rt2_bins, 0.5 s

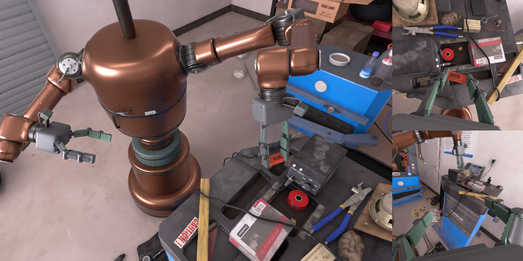R 489 -36 123, 10 96 -27, 91 3 42, 138. L 546 481 138, 34 13 -93, 38 -93 1, 51. Camera 985 275 718, -69 -3 -73, 0 100 -3

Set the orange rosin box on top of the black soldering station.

0 128 128 128 128 128 128 0 117 167 134 127 127 58 167
